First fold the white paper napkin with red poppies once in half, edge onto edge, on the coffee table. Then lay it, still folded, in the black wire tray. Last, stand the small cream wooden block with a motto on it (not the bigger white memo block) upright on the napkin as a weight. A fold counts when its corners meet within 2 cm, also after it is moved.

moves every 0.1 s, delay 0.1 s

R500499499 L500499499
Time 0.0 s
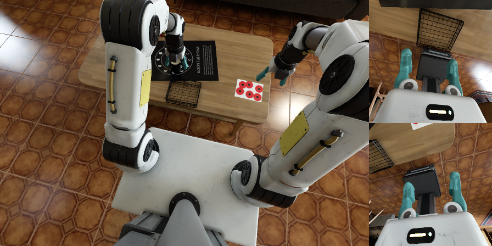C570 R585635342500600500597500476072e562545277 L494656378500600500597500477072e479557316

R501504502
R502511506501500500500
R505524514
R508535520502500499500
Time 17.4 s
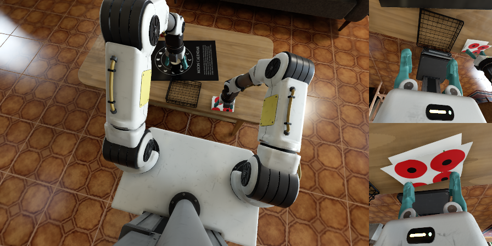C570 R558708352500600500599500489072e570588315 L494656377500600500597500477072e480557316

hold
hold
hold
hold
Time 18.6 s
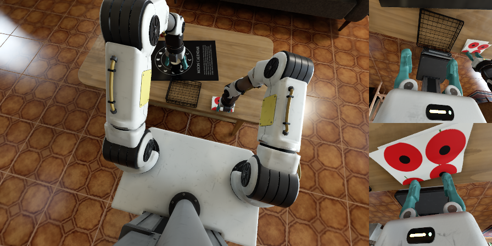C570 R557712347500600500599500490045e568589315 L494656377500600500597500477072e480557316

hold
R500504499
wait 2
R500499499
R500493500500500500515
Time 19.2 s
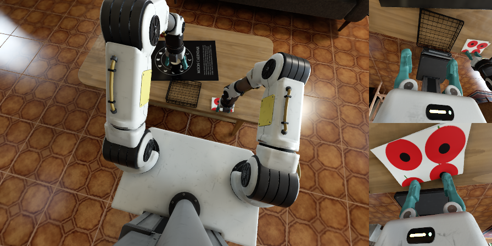C569 R558712347500600500599500490045e568589316 L494656378500600500597500477072e480557317

R501489505
R501488510500500500527
R502491515
R502495516
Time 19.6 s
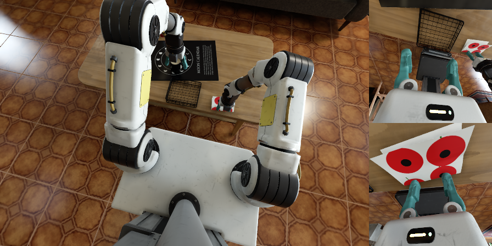C570 R558709350500600500599500490057e569588315 L494656378500600500597500477072e480557316

R502497512
R501498506
hold
hold
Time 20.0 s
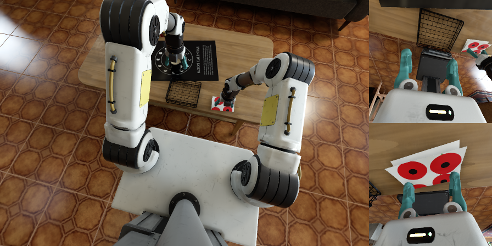C570 R558708354500600500599500490072e570589315 L494656377500600500597500477072e480557316

hold
hold
R499500493
R498501487
R498504484
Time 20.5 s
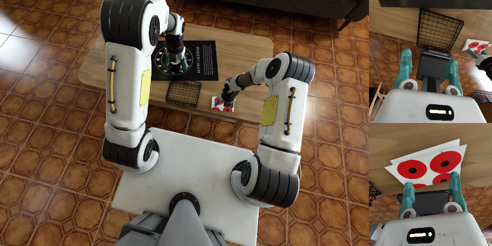C570 R558708351500600500599500490072e569588315 L494656377500600500597500477072e480557316

R498506485
R499509489
R499510494
R499511498
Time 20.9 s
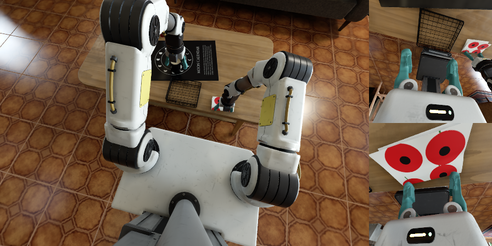C570 R557712347500600500599500490072e568589315 L494656377500600500597500477072e480557316

R500510499
R500507499
hold
hold
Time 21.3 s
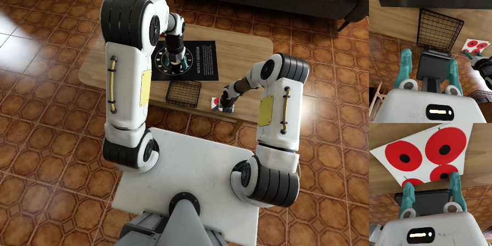C569 R558713348500600500599500490072e568590316 L494656378500600500597500477072e480557317

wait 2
R500506499
R500501499
R500495500
R501490505
R502486511
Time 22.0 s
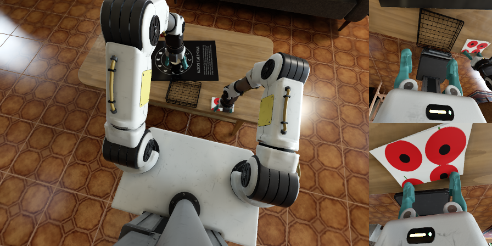C570 R557712348500600500599500490072e568589315 L494656378500600500597500477072e480557316

R502488516
R502492518
R501496513
hold
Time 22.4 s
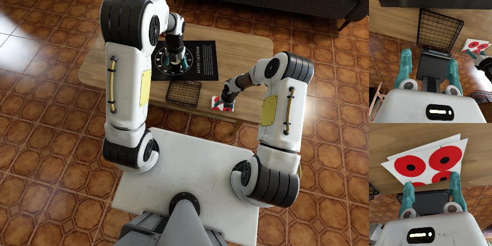C570 R558708354500600500599500490072e570589315 L494656377500600500597500477072e480556316

hold
hold
hold
hold
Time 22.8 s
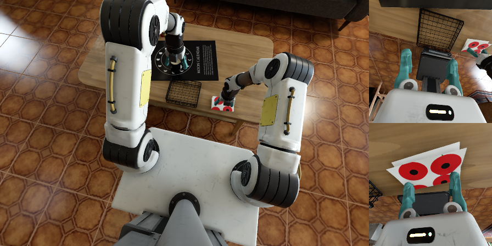C570 R558708354500600500599500490072e570589315 L494656377500600500597500477072e480557316

R499500499500500500463
R492499496
R485499492
R479500488
R478502487
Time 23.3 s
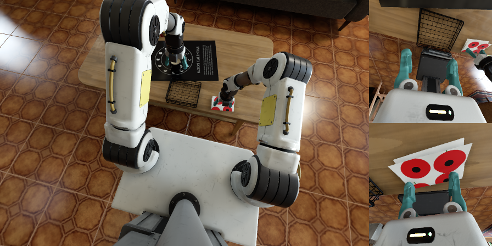C570 R555708353500600500599500490048e566588315 L494656377500600500597500477072e480557316

R484506489
R493510493
R499512496
R500510498
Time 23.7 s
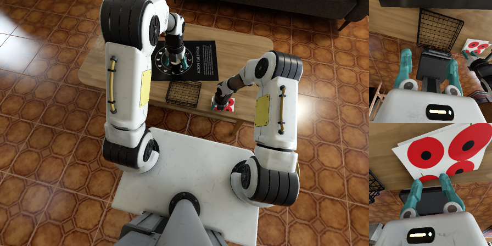C570 R550711349500600500599500490035e562590316 L494656377500600500597500477072e480557316

R500506499
R500504499e503505501
R500498499e504499499
R501493499e505495498
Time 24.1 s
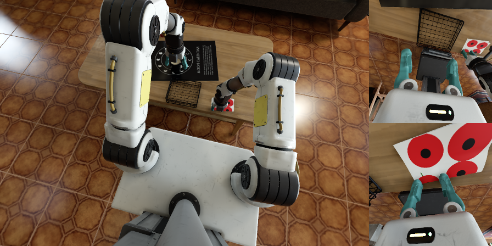C569 R550712349500600500599500490035e563590317 L494656378500600500597500477072e480557317

R509490499
R520490497
R531494496
R536497496
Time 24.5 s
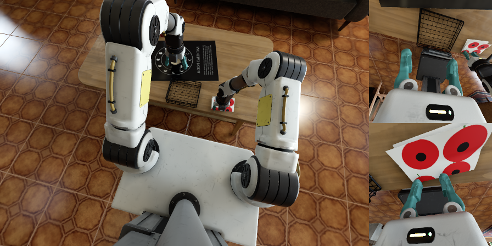C570 R554709349500600500599500490035e568587315 L494656378500600500597500477072e480557316

R531502496
R522505497
R511507498
R505508499
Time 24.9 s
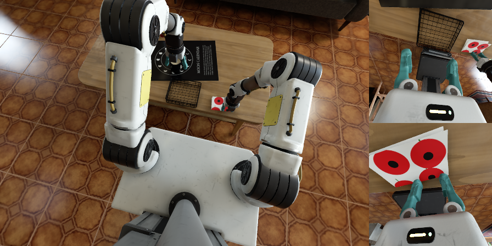C570 R565711347500600500599500490035e574589314 L494656377500600500597500477072e479557316

R501507499
R500506500
R499505500
R499504500
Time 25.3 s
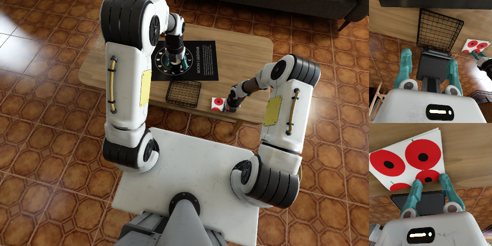C569 R565712348500600500599500490035e574590314 L494656378500600500597500477072e480557317

R500498500
R499492501500500500537
R494488506
R487486512
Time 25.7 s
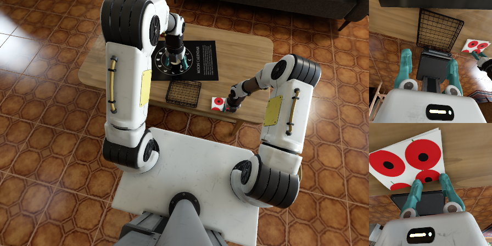C570 R565711348500600500599500490035e573588313 L494656377500600500597500477072e479557316

R482491517
R481497518
R486500512
hold
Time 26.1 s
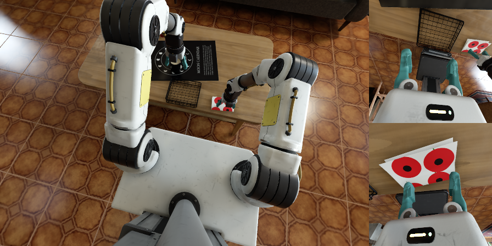C570 R559708354500600500599500490072e570590315 L494656377500600500597500477072e480557316

hold
hold
hold
R500499495501500500460
R500499490501500500460
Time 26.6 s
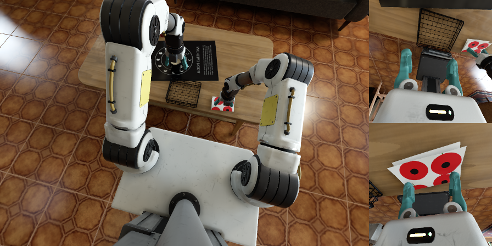C570 R558708354500600500599500490072e570589315 L494656377500600500597500477072e480557316

R499500486500500500460
R499503486
R499506489
R499509493500500500460
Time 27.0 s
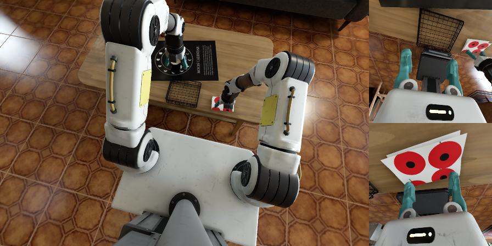C570 R558709350500600500599500490048e569588315 L494656377500600500597500477072e480557316

R500511497
R500511499
R500507499
R500503499500500500520
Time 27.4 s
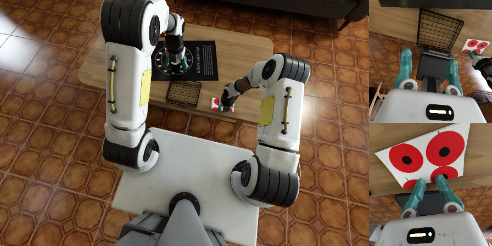C570 R558713349500600500599500490020e568590316 L494656378500600500597500477072e480557317

R500498499
R500492500500500500540
R500488504500500500540
R500487509500500500526
